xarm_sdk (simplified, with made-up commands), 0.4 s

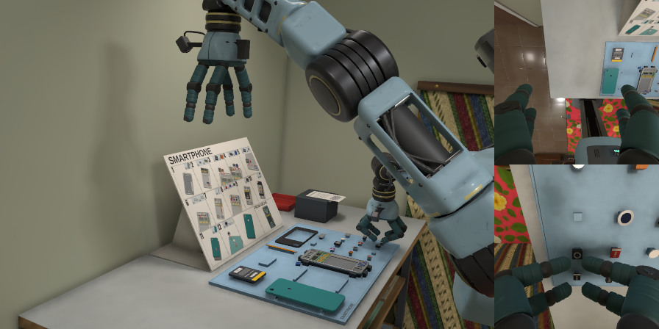R 352 -446 27, 0 -17 -99, 100 1 0, 11, tips 18 -14 109, 19 13 109, -19 14 109, -19 -14 109. L 522 152 410, 0 0 -100, 0 -100 0, 112, tips 19 66 131, 19 -66 131, -19 -66 131, -19 66 131. Base. Camera 80 869 497, 46 -86 -21, -88 -48 5
right.set_servo_cartesian([351.6, -446.1, 27.0, -179.8, 9.7, 90.9])
right.set_gripper_position(81)
right.move_thumb(18.3, -13.6, 109.4)
right.move_index(18.6, 13.2, 109.2)
right.move_middle(-18.6, 13.6, 109.2)
right.move_ring(-18.6, -13.7, 109.1)
left.set_servo_cartesian([521.7, 151.7, 410.2, -179.9, 0.1, 0.0])
left.set_gripper_position(850)
left.move_thumb(18.6, 66.1, 131.1)
left.move_index(18.6, -66.1, 131.0)
left.move_middle(-18.6, -66.1, 131.0)
left.move_ring(-18.6, 66.1, 131.0)
base.move(0.0, 0.0, 0.0)

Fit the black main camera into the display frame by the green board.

right.set_servo_cartesian([352.3, -446.3, 17.7, -180.1, 10.0, 91.3])
right.set_gripper_position(79)
right.move_index(18.6, 13.1, 109.5)
right.move_middle(-18.6, 13.2, 109.5)
right.move_ring(-18.6, -13.6, 109.5)
left.set_servo_cartesian([521.9, 151.5, 410.3, -179.9, 0.2, 0.0])
base.move(0.2, 0.0, 0.0)
